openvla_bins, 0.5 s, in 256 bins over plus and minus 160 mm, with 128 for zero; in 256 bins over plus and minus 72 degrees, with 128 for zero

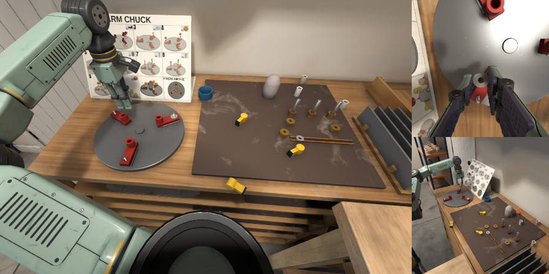R -266 -120 589, 1 63 78, -8 77 -63, 21. Camera 1336, 0 -63 -78

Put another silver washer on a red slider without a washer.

81 132 145 128 128 128 28
